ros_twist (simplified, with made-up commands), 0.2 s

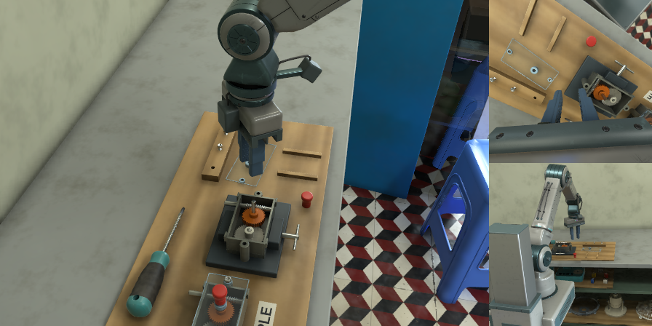R 607 -12 917, 0 1 -100, -68 73 1, 26. Camera 414 541 1438, 26 -70 -67, -94 -34 -1

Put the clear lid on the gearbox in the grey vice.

twist: {linear: {x: 0.029, y: -0.076, z: -0.029}, angular: {x: 0.00, y: 0.00, z: 0.70}}
gripper: {position: 0.026}
